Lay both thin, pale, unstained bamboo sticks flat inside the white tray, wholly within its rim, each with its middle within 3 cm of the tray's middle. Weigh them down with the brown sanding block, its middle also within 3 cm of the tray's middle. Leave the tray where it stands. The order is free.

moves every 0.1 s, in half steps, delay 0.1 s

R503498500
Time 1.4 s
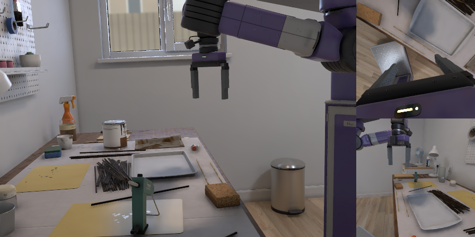C509 R526530562500600500425500566110e518469478

R499506494500504500500
R496520489500514500460
R492530484500530500460
R494534482500550500460
R494534482500562500460
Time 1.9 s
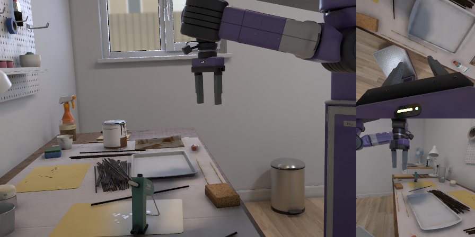C509 R525537559500600500442500581050e516475475

R492534484500564500472e496530482
R494532485500566500500
R495532486500566500500
R495532486502566501500
R495532486502566501500
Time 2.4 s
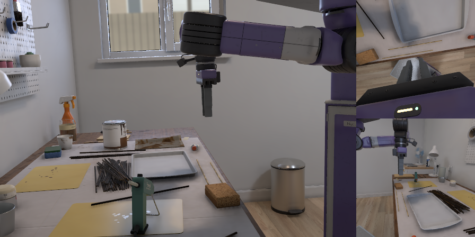C509 R523546555500600500500500600022e515485470

R494532488500566500500e500524487
R494532488499564502500
R496532489499564502500
R496534489500566500500
R496534489500566500500
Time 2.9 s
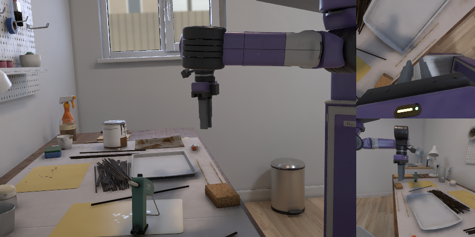C509 R521556552500600500558500581022e516493467

R496534489500566500500e501520488
R496532489500566500500
R496534489500566500500
R497536490502564501500
R496538489502564501500e504516485
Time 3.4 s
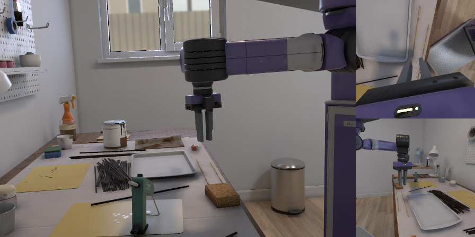C509 R520566549501600500595499532022e516499464

R496536489499550502500
R497530490499530502500
R499520494500514500500
hold
hold
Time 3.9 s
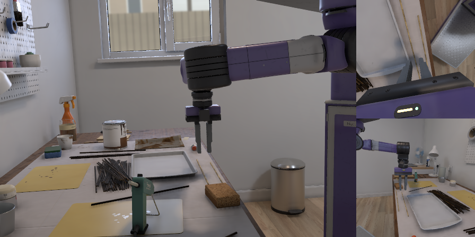C509 R519574547500600500600500506022e517502462

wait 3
R503494500
hold
hold
R502500501
R501510508
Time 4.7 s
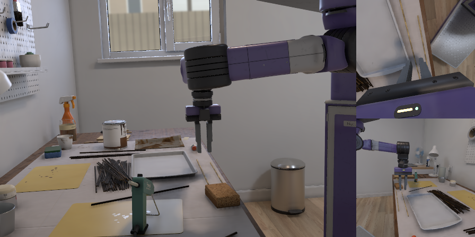C509 R519573547500600500600500506022e517502462

R499522517
R497540526
R497552530
R499554527
R501546518e500522520
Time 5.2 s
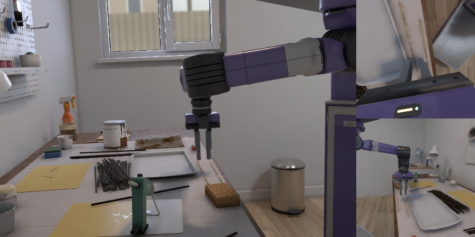C509 R518583553501600500600499506022e516510469

R500534510
R500522503
R502514501502500501500
R502508501
R501504498
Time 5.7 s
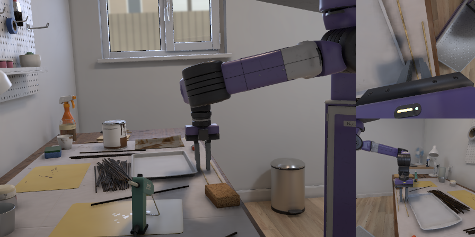C509 R518591555500600500600500506022e516513471

hold
hold
R500498500500500500478
hold
hold
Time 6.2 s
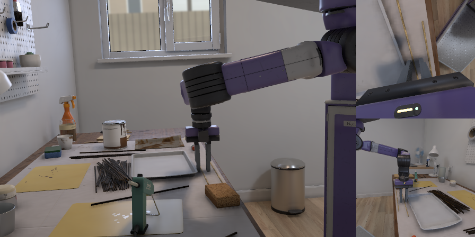C509 R518592555500600500600500506007e517513470

hold
R503496500
R503484500
R500466500
R492446504
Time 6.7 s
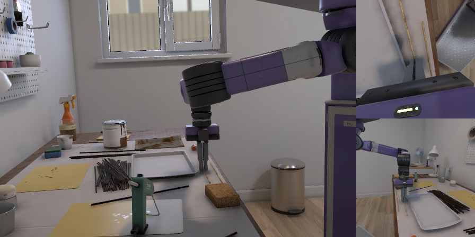C509 R518588555500600500600500506003e516511470

R480434512500504500500
R453446524500514500500e491460524
R429466536500524500500
R417484541499526502500
R414496545500526503500
